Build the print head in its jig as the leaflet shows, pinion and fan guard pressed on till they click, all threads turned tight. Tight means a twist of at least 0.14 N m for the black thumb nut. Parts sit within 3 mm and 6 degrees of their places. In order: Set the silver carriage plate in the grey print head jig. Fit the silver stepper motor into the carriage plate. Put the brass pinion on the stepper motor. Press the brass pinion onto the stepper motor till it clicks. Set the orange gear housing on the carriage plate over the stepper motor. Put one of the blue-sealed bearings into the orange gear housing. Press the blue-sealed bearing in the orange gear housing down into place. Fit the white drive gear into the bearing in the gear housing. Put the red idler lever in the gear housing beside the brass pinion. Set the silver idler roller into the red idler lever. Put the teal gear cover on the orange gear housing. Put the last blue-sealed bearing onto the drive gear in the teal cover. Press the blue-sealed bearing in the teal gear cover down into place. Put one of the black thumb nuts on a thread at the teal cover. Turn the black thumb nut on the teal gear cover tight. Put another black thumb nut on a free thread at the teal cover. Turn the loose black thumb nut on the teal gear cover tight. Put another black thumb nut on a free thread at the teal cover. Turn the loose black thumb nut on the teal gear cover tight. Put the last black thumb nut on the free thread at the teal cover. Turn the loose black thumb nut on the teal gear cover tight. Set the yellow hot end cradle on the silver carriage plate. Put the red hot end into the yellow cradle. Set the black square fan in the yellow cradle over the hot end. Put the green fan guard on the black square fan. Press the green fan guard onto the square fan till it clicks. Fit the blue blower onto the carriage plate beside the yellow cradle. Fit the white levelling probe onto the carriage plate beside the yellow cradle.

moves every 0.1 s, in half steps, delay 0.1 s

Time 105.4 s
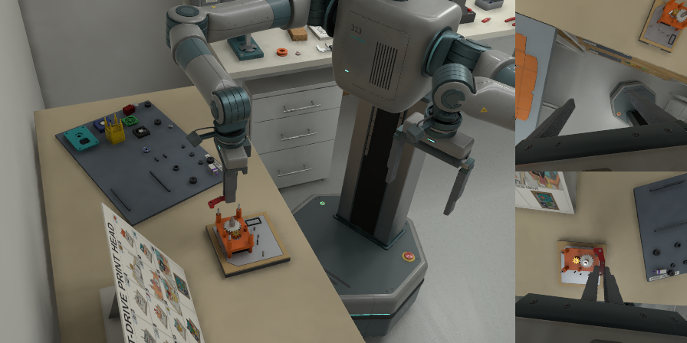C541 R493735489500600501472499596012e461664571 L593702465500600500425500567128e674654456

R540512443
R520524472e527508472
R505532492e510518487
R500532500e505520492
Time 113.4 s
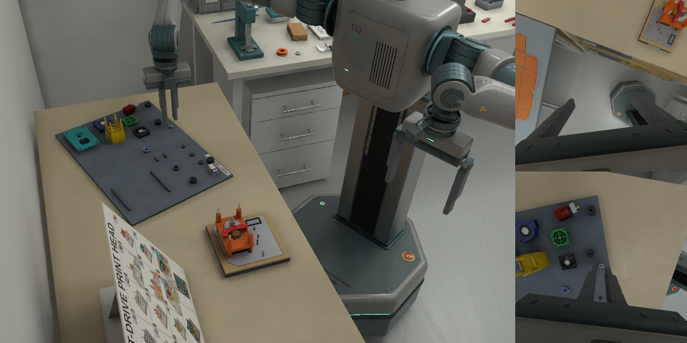C541 R442751593500600501594500535019e448672677 L592702466500600500425500567128e674654456

hold
hold
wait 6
R502504501500500500506
R502510501
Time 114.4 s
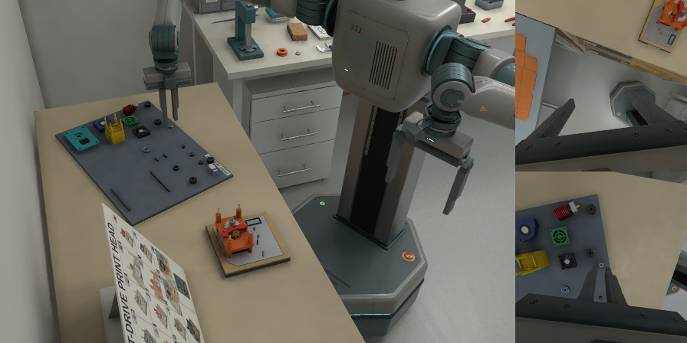C541 R442751593500600501594500535019e448672676 L592702466500600500425500567128e674654456

R502524501
R502534501
R502536501
R502532501
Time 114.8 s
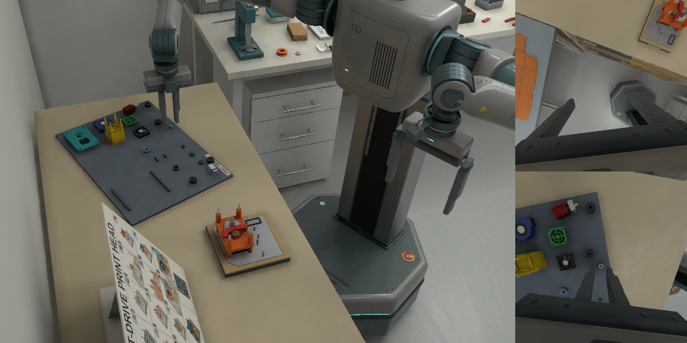C541 R442755593500600501594499535025e448673676 L592702466500600500425500567128e674654456

R502520501
R502512501
hold
hold
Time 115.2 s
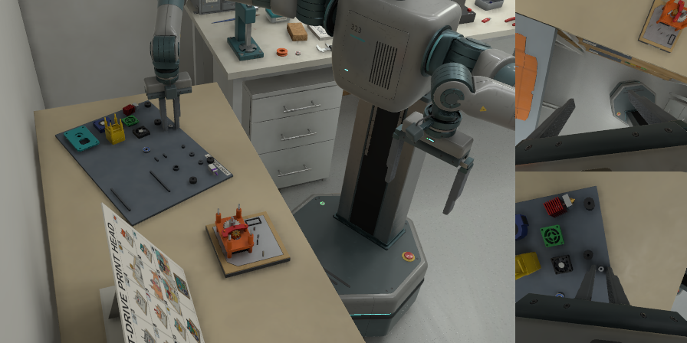C541 R443759593500600501594499535025e448674675 L592702466500600500425500567128e674654456

hold
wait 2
R502498501500500500475
hold
hold
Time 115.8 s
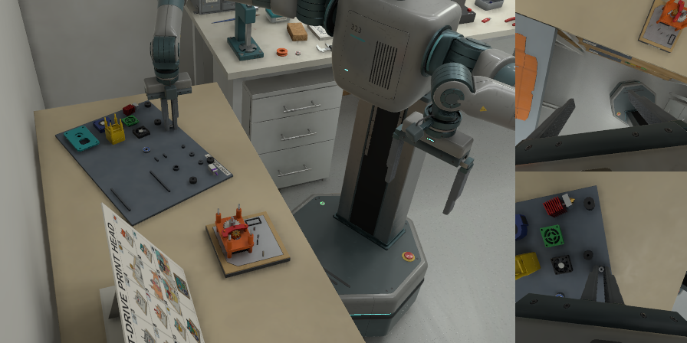C541 R442760593500600501594500535012e448674675 L592702466500600500425500567128e674654456

hold
R503492495
R508480486
R521454459
R537422422e475474426
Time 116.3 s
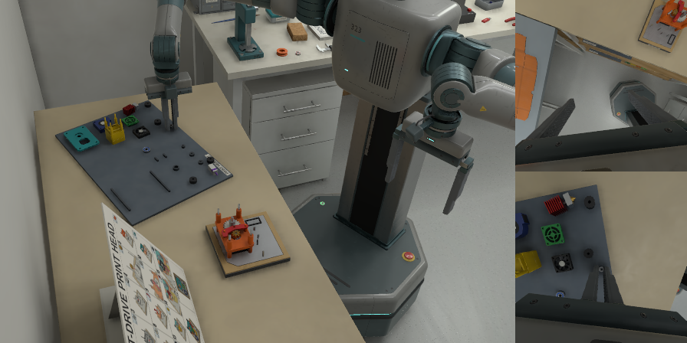C541 R443758591500600501594499535012e448674675 L592702466500600500425500567128e674654456

R556400384e465462386
R567390358e463450355
R574404346
R576428343
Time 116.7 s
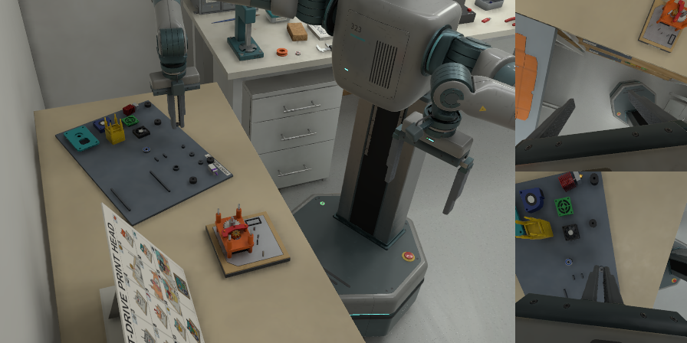C541 R452742572500600501594500535012e443669659 L592702466500600500425500567128e674654456

R576458343
R576480343e503482321
R575494342e516488319
R575498342e528494322
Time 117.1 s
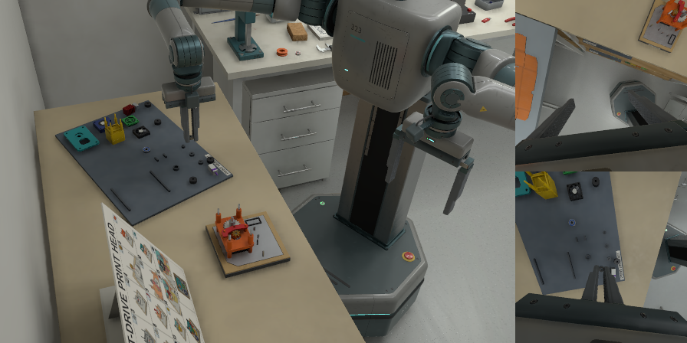C541 R464735545500600502594499535012e440663629 L592702465500600500425500567128e674654456

R576500340e539500327
R575498342e552502330
R575496342497502501500e563502334
R575498342e574504339
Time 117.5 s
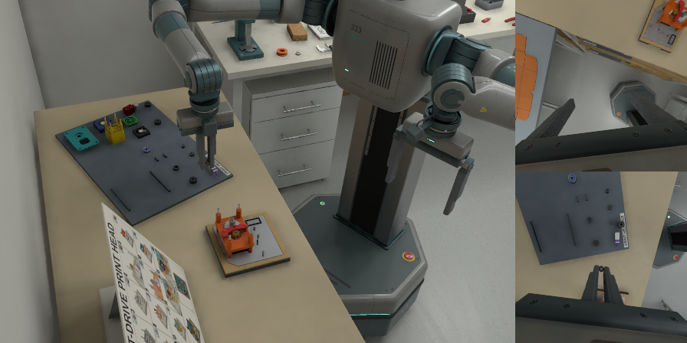C541 R477735518500600502594499535012e446662600 L593702465500600500425500567128e674654456

R573498345e583506347
R569500350e591506357
R560500370
R546502399
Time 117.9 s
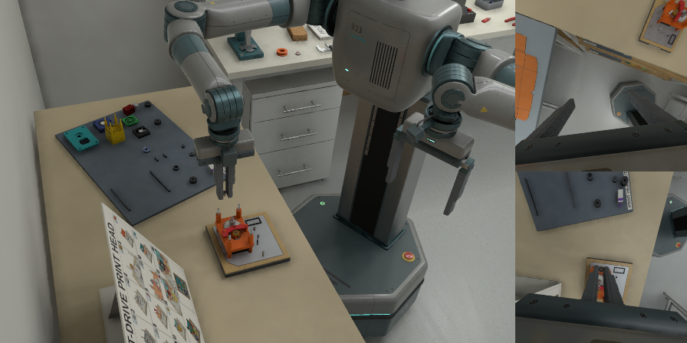C541 R490735491501600502594499534012e460662573 L593702465500600500425500567128e674654456

R528506432
R512512465
R503516488
R500514500
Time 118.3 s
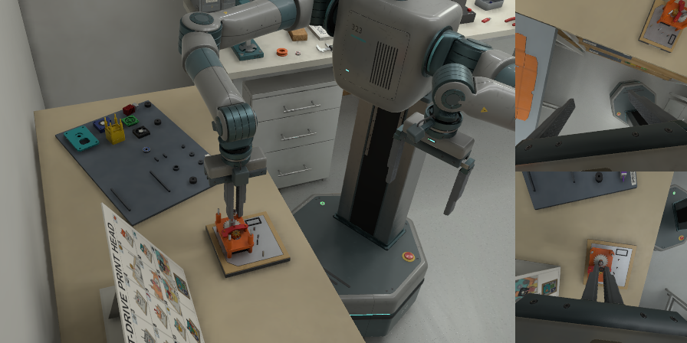C541 R495736479500600501594499534012e470663560 L593702465500600500425500567128e674654456

hold
hold
hold
hold
hold
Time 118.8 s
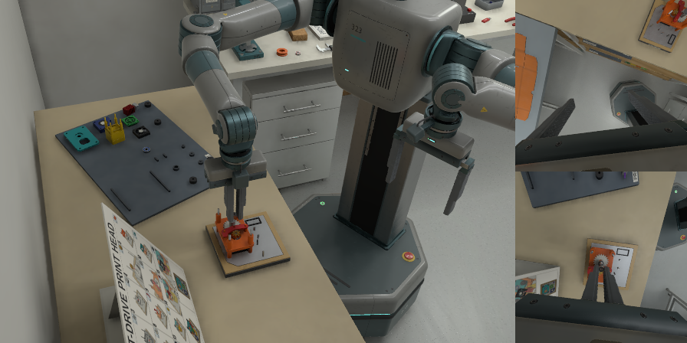C541 R495738479500600501594500534012e470665560 L593702465500600500425500567128e674654456

R498498503
R497498505
hold
hold
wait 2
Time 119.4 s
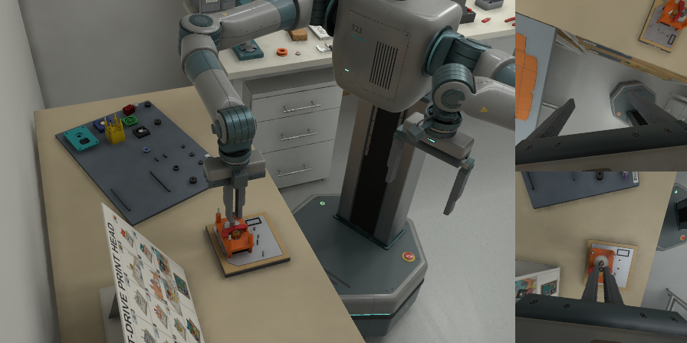C541 R495738480500600501594500534012e470665561 L593702465500600500425500567128e674654456

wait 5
R502502501
R502506497
R505512492
R505516489
R504520490
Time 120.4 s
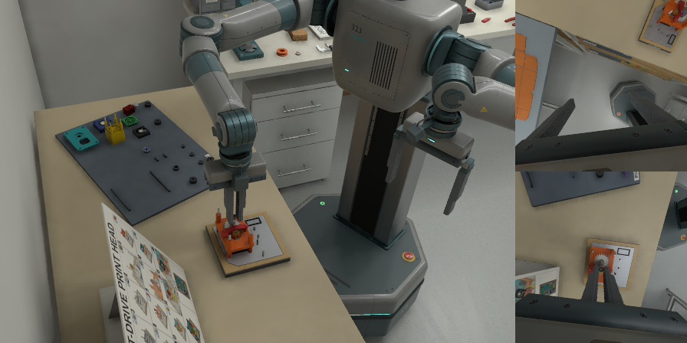C541 R495739478500600501594499534012e470665560 L593702465500600500425500567128e674654456

R502518497
R500514500
R499510502
hold
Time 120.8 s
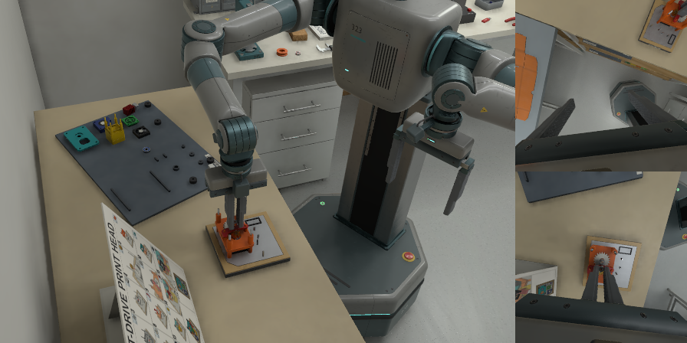C541 R495743477500600501594499534012e472667558 L593702465500600500425500567128e674654456

R501502503
R501500503
hold
hold
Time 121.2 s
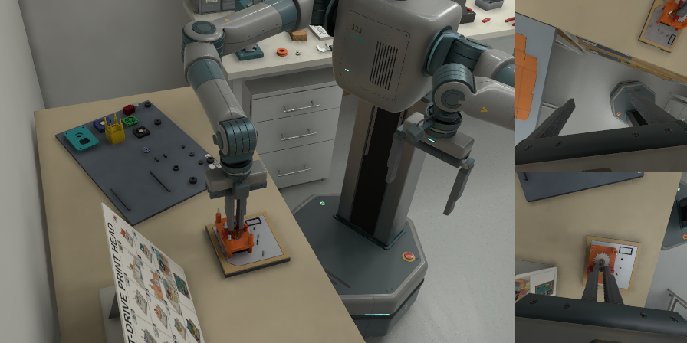C541 R495743477500600501594500534012e472668558 L593702465500600500425500567128e674654456

hold
R501500503
R500504504
R500506504
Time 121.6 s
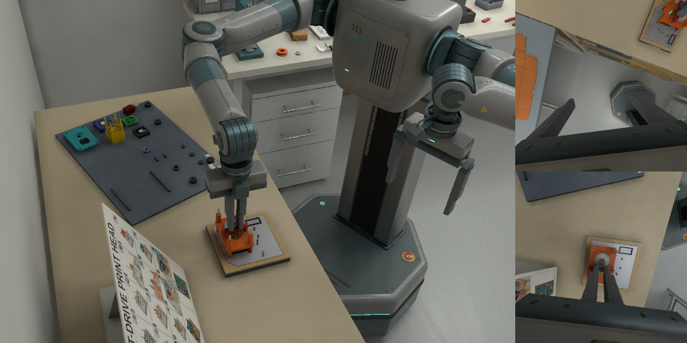C541 R495744477500600501594500534012e472668558 L593702465500600500425500567128e674654456

R500506504
hold
hold
hold
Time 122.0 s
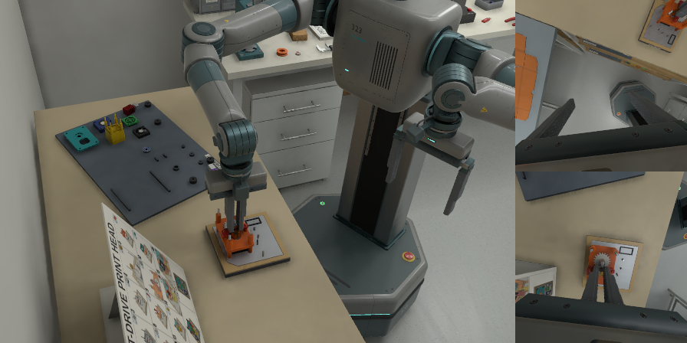C541 R495745477500600501594500534012e471669558 L593702465500600500425500567128e674654456

hold
R500500504500500500510
R500500504500500500507
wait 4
R501490503
R501478503
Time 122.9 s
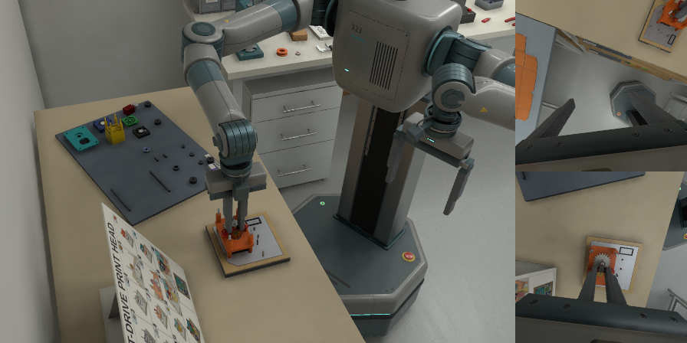C541 R495745477500600501594500534019e471669559 L593702465500600500425500567128e674654456

R501462503
R501446503
R492444509
R477458521500498500500
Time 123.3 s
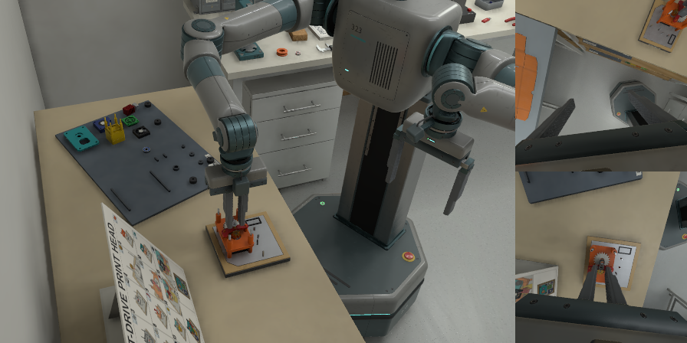C541 R495740477500600501594500534019e471666559 L593702465500600500425500567128e674654456

R449478544500496500500
R416492570500494500500
R388496593500492500500
R373498610500490500500
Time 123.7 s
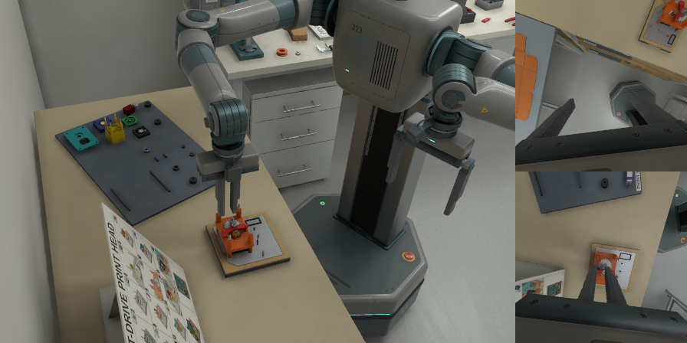C541 R489735483500600501593500536019e466663565 L593702465500600500425500567128e674654456

R367498615500488500500
R365498616500488500500
R366498614502488501500
R366498614502490501500
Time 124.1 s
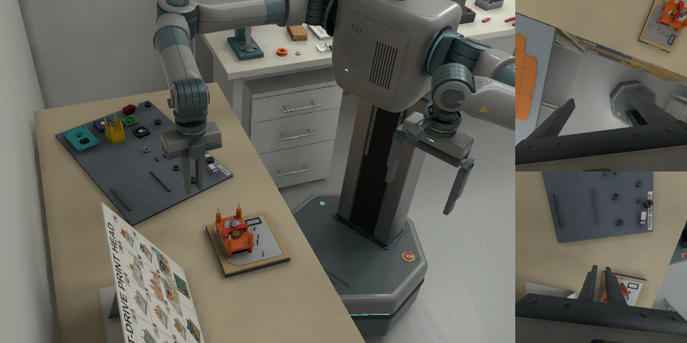C541 R466735501500600500591500542019e452664585 L593702466500600500425500567128e674654456

R366498614502490501500e460502607
R364498616501490498500e466502608
R364498616501488498500e473502601
R364500616500488500500e478506600
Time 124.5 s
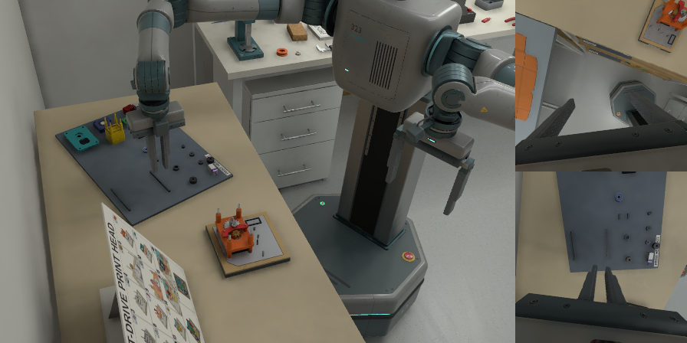C541 R443735520500600500588500548019e444664605 L593702465500600500425500567128e675654456

R364500616502490501500
R364498616502490501500
R366502614502490501500
R366512614499488502500
